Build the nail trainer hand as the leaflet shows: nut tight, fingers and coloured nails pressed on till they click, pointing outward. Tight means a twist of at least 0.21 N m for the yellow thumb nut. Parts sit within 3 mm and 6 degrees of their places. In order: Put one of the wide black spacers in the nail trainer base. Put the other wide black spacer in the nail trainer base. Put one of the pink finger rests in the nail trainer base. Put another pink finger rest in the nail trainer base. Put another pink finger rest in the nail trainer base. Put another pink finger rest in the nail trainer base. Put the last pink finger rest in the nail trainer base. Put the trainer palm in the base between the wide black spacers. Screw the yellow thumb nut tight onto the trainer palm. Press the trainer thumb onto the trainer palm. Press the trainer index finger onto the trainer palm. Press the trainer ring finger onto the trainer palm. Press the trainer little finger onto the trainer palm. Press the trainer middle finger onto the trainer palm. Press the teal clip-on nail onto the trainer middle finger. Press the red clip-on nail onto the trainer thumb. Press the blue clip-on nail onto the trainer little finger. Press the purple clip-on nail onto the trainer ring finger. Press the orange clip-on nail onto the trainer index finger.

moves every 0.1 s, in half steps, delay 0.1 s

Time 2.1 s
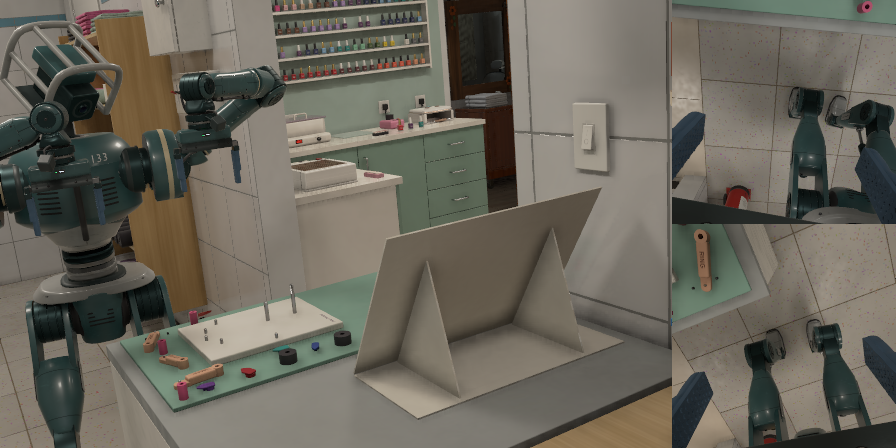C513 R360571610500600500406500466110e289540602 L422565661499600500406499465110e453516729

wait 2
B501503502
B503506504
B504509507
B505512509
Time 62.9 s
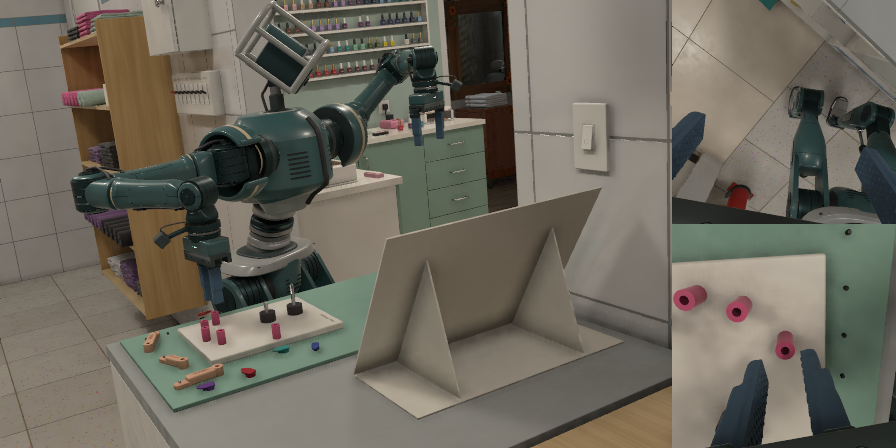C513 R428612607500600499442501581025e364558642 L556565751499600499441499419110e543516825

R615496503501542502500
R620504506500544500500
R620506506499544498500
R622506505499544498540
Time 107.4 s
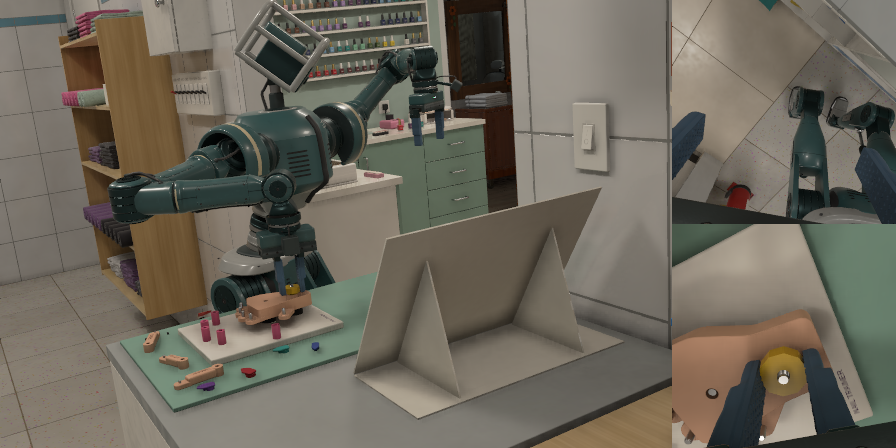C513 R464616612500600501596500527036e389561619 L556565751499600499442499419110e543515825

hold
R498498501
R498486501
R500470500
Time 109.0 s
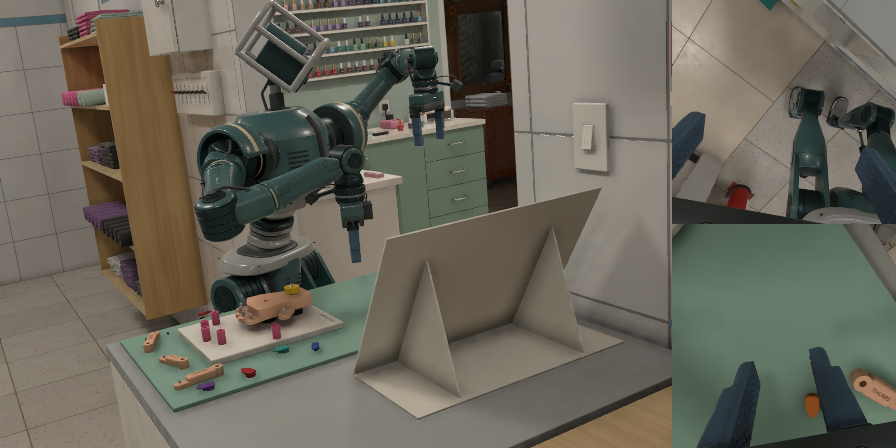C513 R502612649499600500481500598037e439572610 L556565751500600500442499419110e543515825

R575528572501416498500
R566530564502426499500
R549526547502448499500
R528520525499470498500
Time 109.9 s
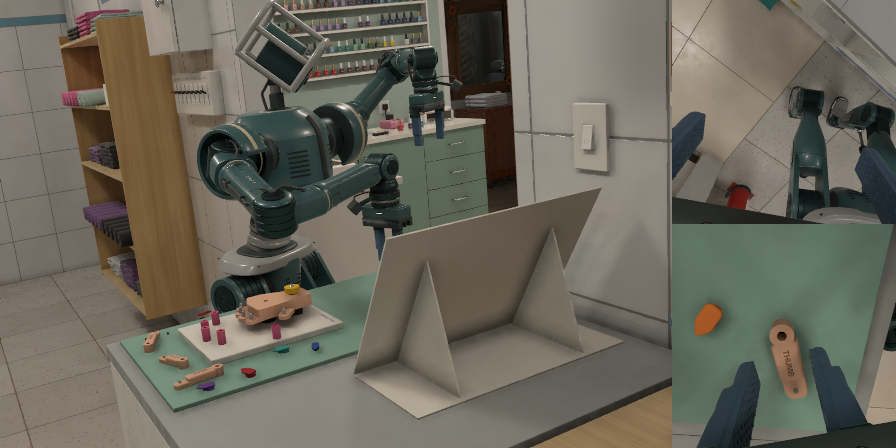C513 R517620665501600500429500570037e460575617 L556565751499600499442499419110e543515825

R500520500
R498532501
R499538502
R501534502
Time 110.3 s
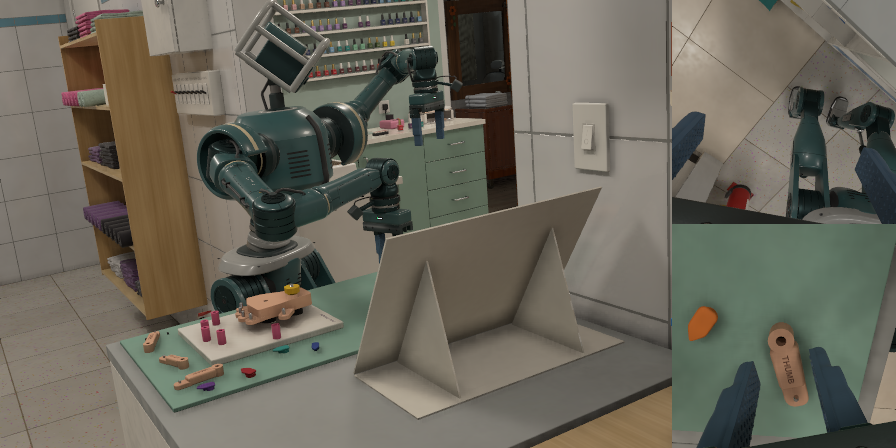C513 R517625665500600500429500570037e459578618 L556565751499600499442499419110e543515825

R502524499
R500512500
R500504500
hold
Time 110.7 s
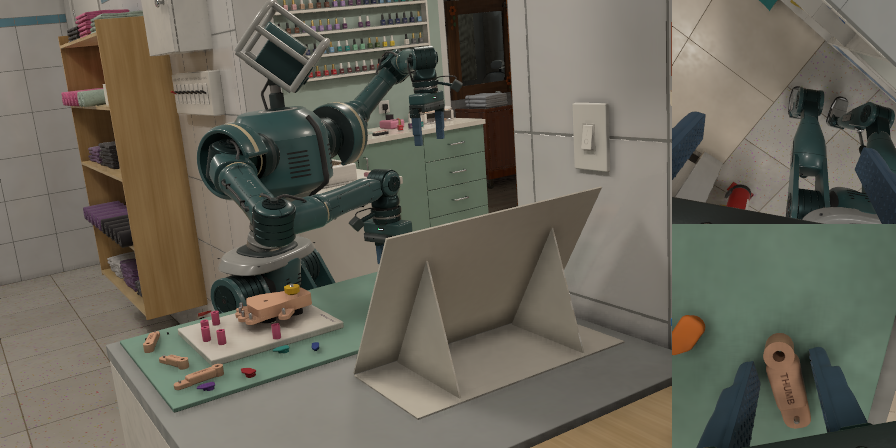C513 R517629665501600500429500570037e458580618 L556565751499600499442499419110e543515825

R500500500500500500462
hold
hold
hold
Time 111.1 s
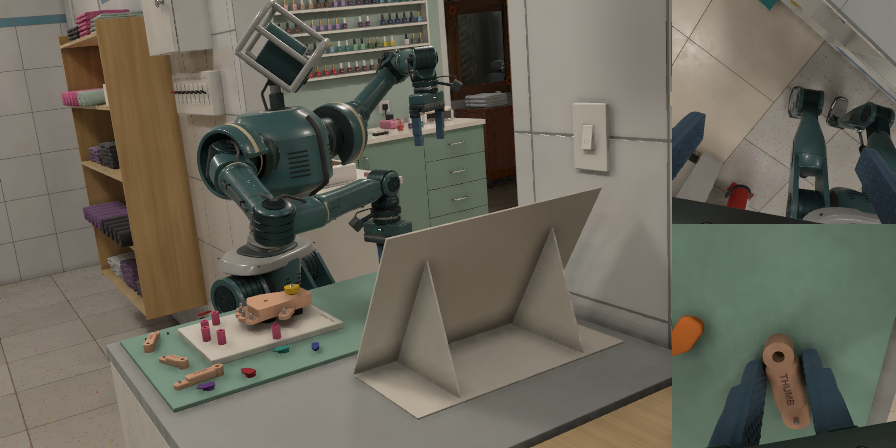C513 R517629665501600500429500570022e458580618 L556565751499600499442499419110e543515825

hold
hold
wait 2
R499482498500502500500
R494464493500508500500
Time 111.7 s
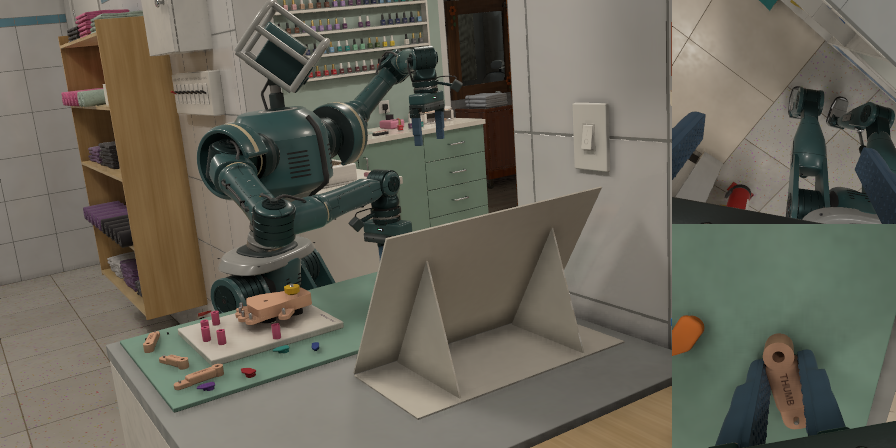C513 R517628665501600500429500571021e458579618 L556565751499600499442499419110e543515825

R475450470500532500500
R452446441500558500500
R435454419502580499500
R426466407502592501500
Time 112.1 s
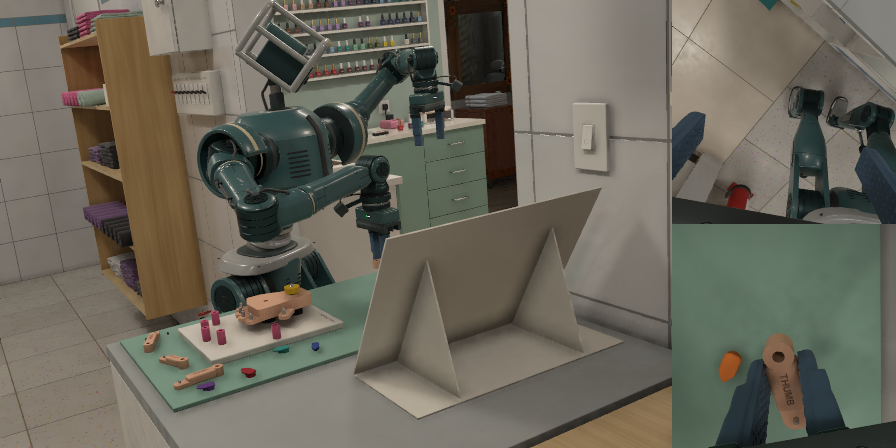C513 R509617654501600500462500592021e446574612 L556565751499600499442499419110e543515825

R422470401501598502500
R423470403501598502500
R423472403500598500500
R420472402498600501500
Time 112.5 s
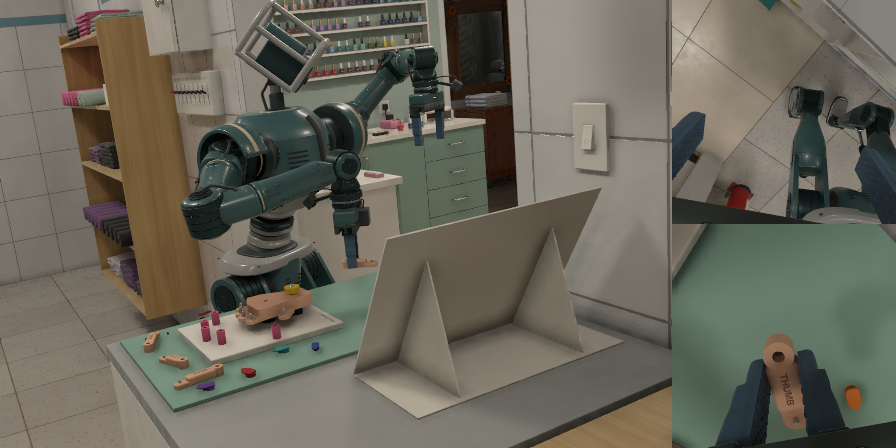C513 R492611632501600501535499594021e420568609 L556565751499600499442499419110e543516825

R423478403501600502500
R422484401501600502500
R422494401500600500500
R420502402498600501500
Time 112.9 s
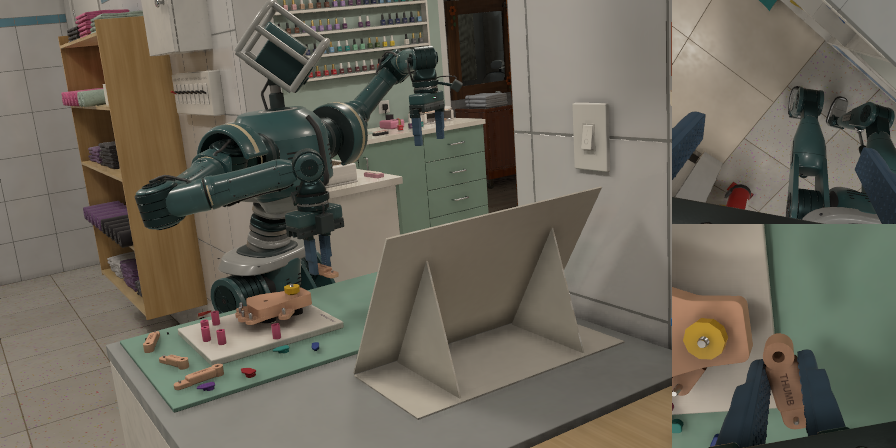C513 R475608610501600501590499543021e400562614 L556565751499600499442499419110e543516825

R426510407498594501500
R434516413500586500500
R452522439500562500500
R471522464498536501500
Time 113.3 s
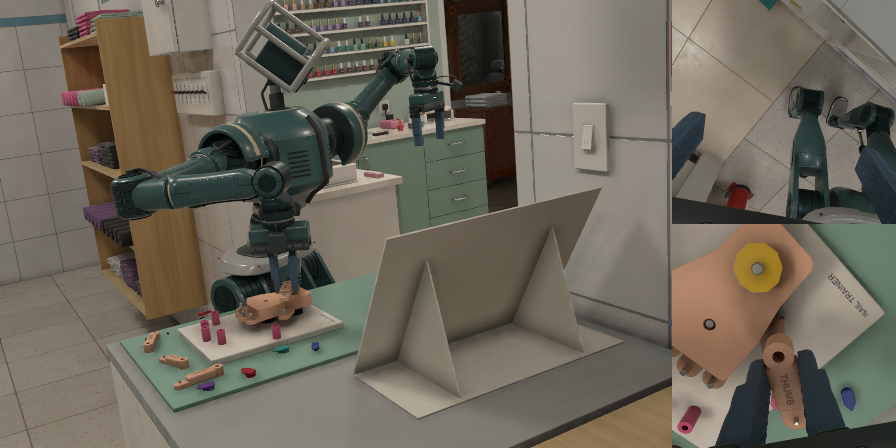C513 R461611592501600501598499483021e390558618 L556565751499600499442499419110e543515825

R490514486498514501500
R497506497
R500502500
R500500500
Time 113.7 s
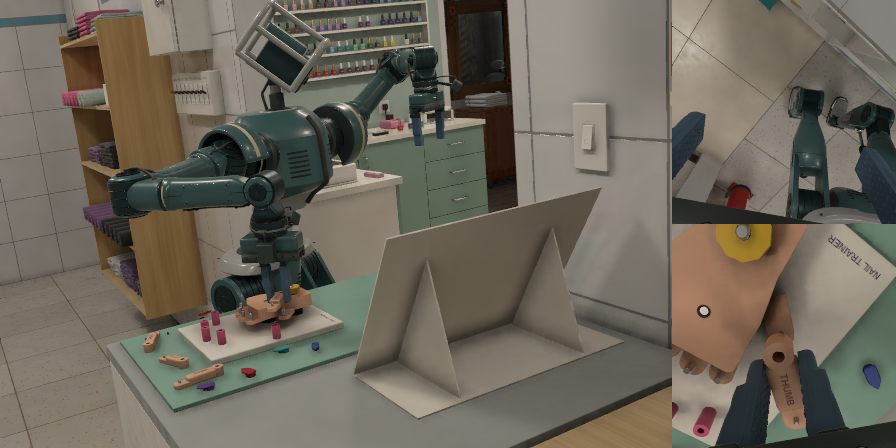C513 R459613590501600500597499476021e389558619 L556565751499600499442499419110e543515825

R500502500
R500512500
R499524498502502499500
R501526498
R502520499
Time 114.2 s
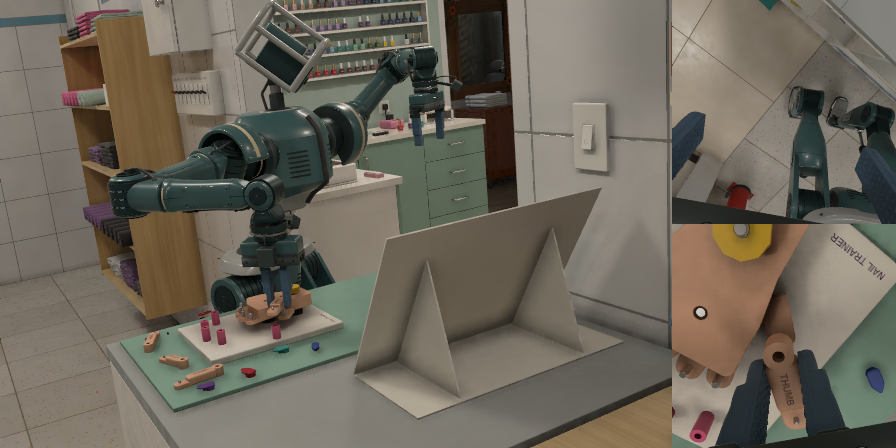C513 R459616590501600501597499475021e390558618 L556565751499600499442499419110e543515825

R500510500
hold
hold
R501508502
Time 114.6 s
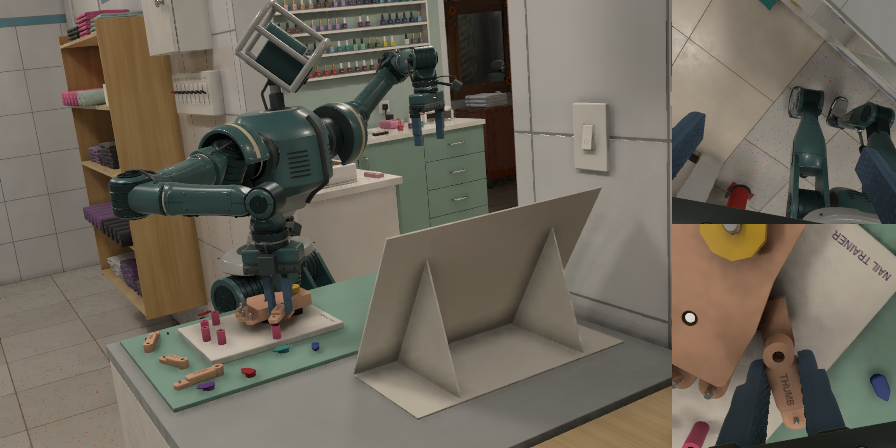C513 R460618590501600501597499476021e390558618 L556565751499600499442499419110e543515825

R501514502
R500518500
R500520500
R500526500
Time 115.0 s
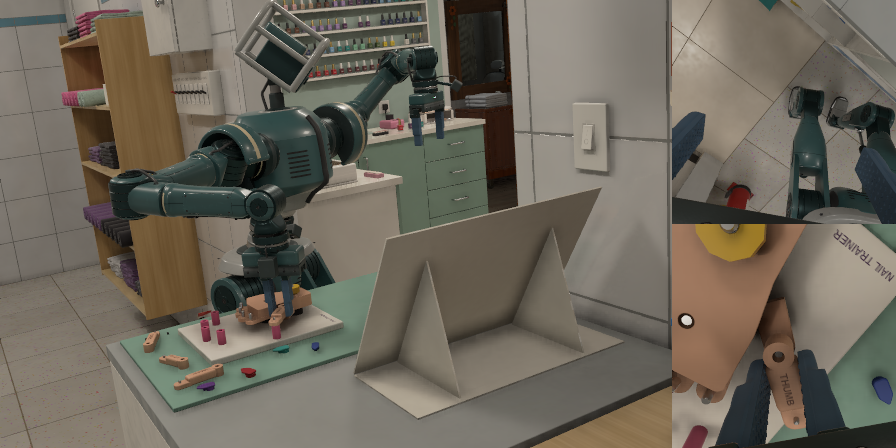C513 R460620590501600501597499475021e390558618 L556565751499600499442499419110e543515825

R501532502
hold
hold
R501524502
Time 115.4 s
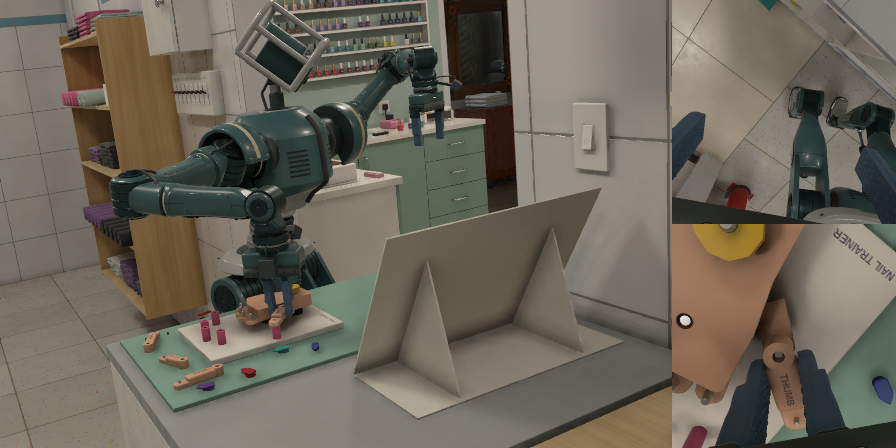C513 R460620590501600500597499475021e390559618 L556565751499600499442499419110e543515825

R501516502
R501506502
R501498502
hold
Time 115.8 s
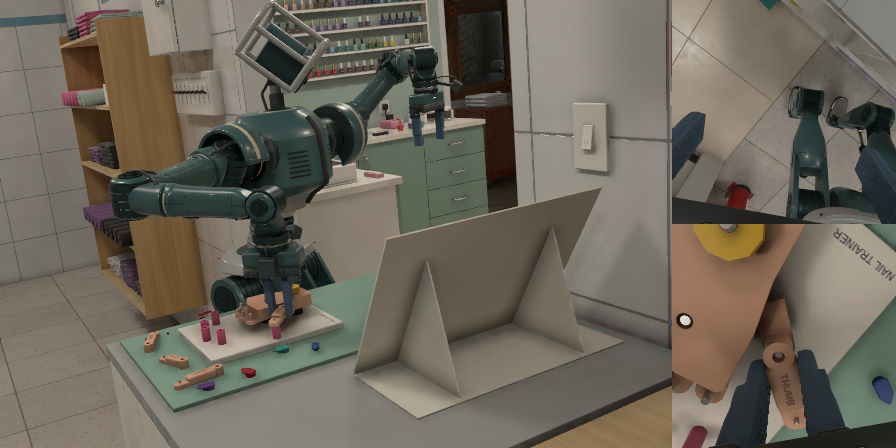C513 R460620590501600501597499475021e390559618 L556565751499600500442499419110e543516825

R501496502
hold
hold
R501496502500500500510
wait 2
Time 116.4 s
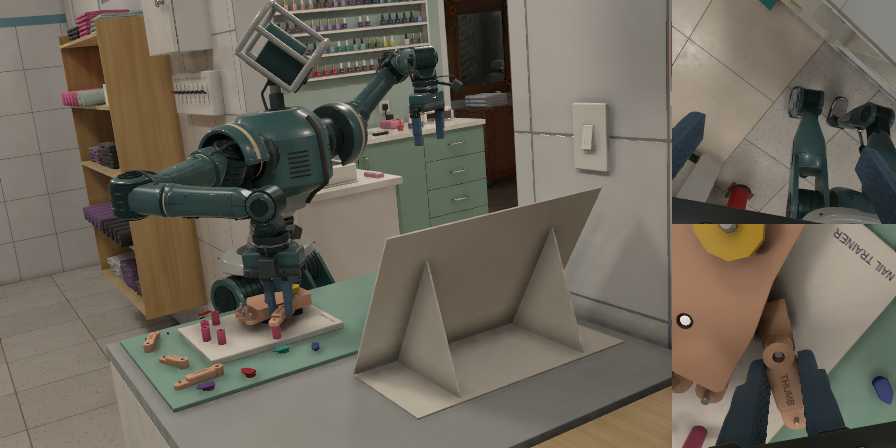C513 R460620590501600500597499475023e390559618 L556565751499600500442499419110e543515825

hold
R499494498
R498478499
R485468483500508500500
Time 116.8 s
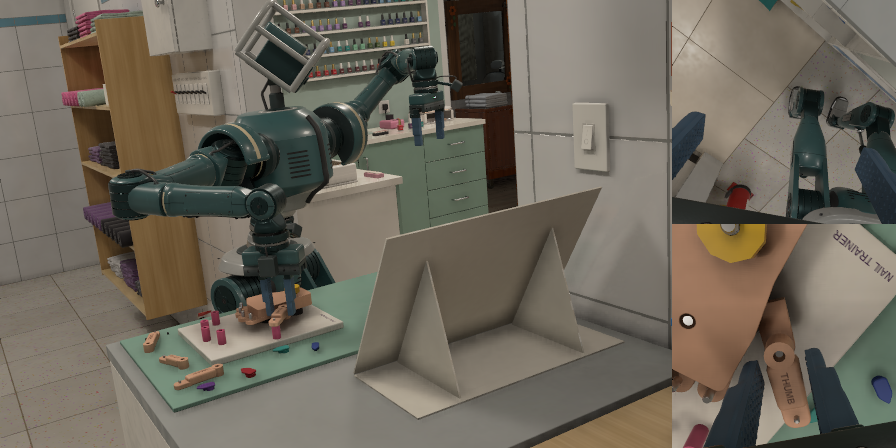C513 R460618590501600501597499475031e389558619 L556565751499600500442499419110e543515825

R465466456500524500500
R445480430502536501500
R434500413500544500500
R428512406500548500504
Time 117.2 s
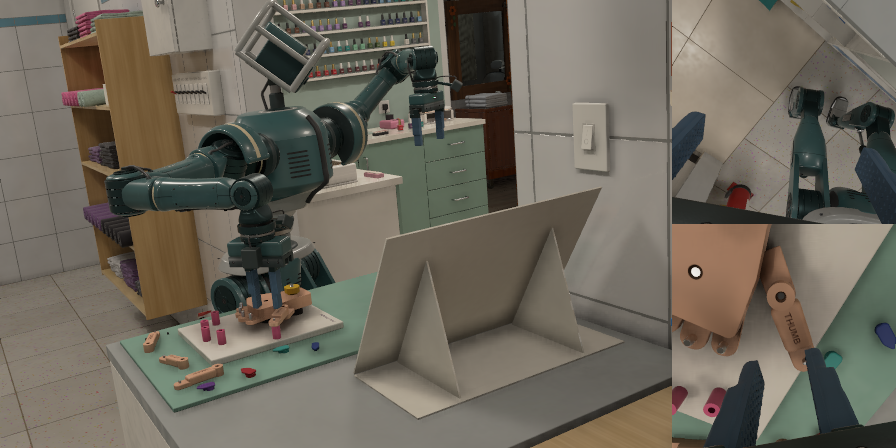C513 R451613579501600501590500457031e387557620 L556565751499600499442499419110e543515825

R425516405500550500500
R428518408498548501500
R432522413499546502500
R445524430499538502500
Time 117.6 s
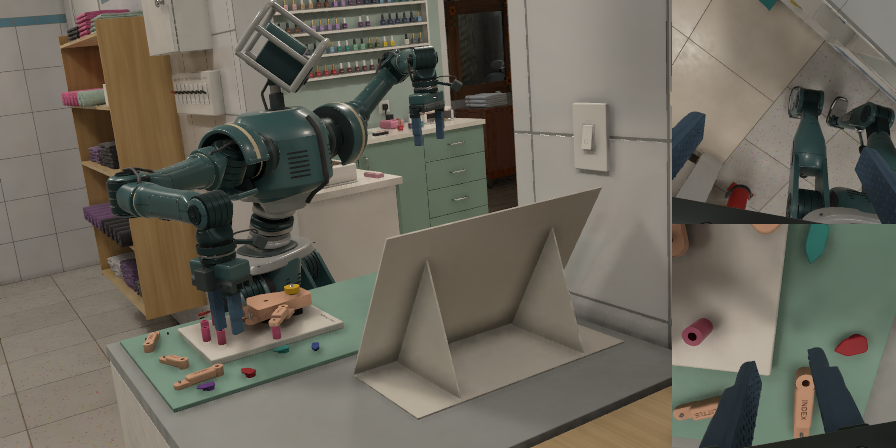C513 R437615560501600501572500430035e389558619 L556565751499600499442499419110e543515825

R467524455498524501500
R483518476498512501500e510500493
hold
hold
